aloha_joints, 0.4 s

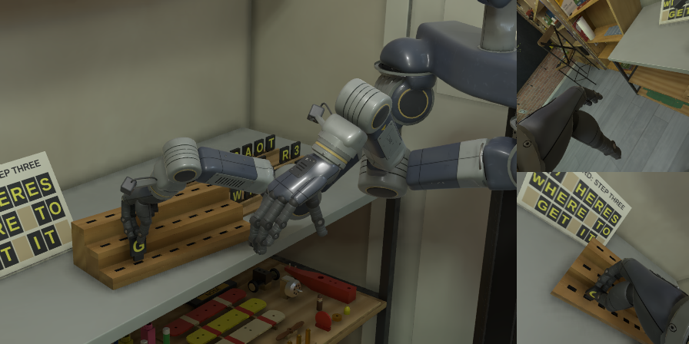R joints 11 52 -23 63 -23 -101 70, 624 -326 90, 3 -8 -100, 31 -95 8, 3, tips 15 37 124, 24 55 125, 6 55 125, -10 42 56, -22 42 51. L joints -56 76 53 105 -60 -98 -32, 505 114 261, 0 0 -100, -100 0 0, 96, tips 15 12 123, 21 -106 124, 4 -106 125, -13 -107 122, -28 -104 102. Torso joints 562. Base. Camera 1078 1220 843, -40 -85 -36, -91 42 2
[-0.983, 1.332, 0.927, 1.824, -1.050, -1.717, -0.552, 1.00, 0.015, 0.012, 0.123, 0.021, -0.106, 0.124, 0.004, -0.106, 0.125, -0.013, -0.107, 0.122, -0.028, -0.104, 0.102, 0.199, 0.904, -0.399, 1.096, -0.402, -1.755, 1.225, 0.03, 0.015, 0.037, 0.124, 0.024, 0.055, 0.125, 0.006, 0.055, 0.125, -0.010, 0.042, 0.056, -0.022, 0.042, 0.051, 0.562, 0.000, 0.000, 0.000]

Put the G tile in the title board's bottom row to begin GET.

[-0.983, 1.332, 0.927, 1.824, -1.050, -1.716, -0.552, 1.00, 0.015, 0.012, 0.123, 0.021, -0.106, 0.124, 0.004, -0.106, 0.125, -0.013, -0.107, 0.122, -0.028, -0.104, 0.102, 0.201, 0.886, -0.399, 1.090, -0.405, -1.735, 1.236, 0.00, 0.017, 0.055, 0.118, 0.022, 0.047, 0.122, 0.006, 0.045, 0.121, -0.010, 0.042, 0.057, -0.021, 0.041, 0.051, 0.562, 0.000, 0.000, 0.000]
